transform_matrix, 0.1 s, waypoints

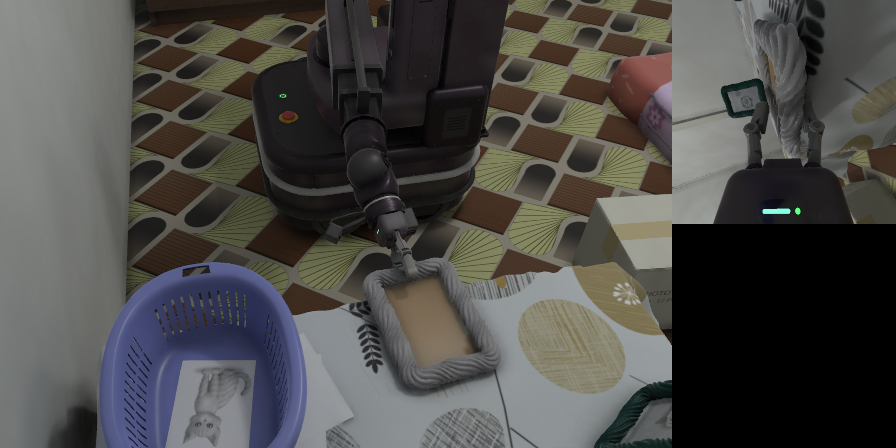R 121 761 28, -10 93 -35, 4 -34 -94, 34. Camera 366 1378 773, -15 -70 -70, -98 21 0
matrix: 0.995 0.038 -0.098 0.121 0.105 -0.344 0.933 0.761 0.002 -0.938 -0.346 0.028; gripper: 0.034

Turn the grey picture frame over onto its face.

matrix: 0.995 0.032 -0.100 0.121 0.105 -0.291 0.951 0.759 0.001 -0.956 -0.293 0.036; gripper: 0.027
